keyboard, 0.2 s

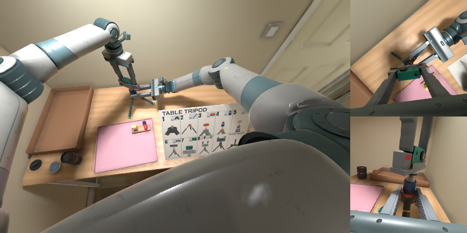R -256 674 537, -99 13 -10, -10 0 100, 40. L -256 559 538, 0 100 0, 92 0 -39, 73. Base. Camera 1611, 0 87 48, 100 0 0

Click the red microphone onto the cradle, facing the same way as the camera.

R> x10 L> r14
